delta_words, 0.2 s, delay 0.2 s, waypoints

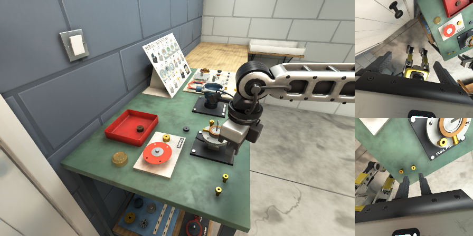R 144 337 301, 0 100 0, 64 0 76, 26. L -267 2 163, 0 100 0, 91 0 42, 110. Base. Head -25 36. Camera 460, 0 59 81, 100 0 0

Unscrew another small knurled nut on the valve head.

R up 30 away 30 cw 43 L left 1 up 1 near 1 B500500500 E502498
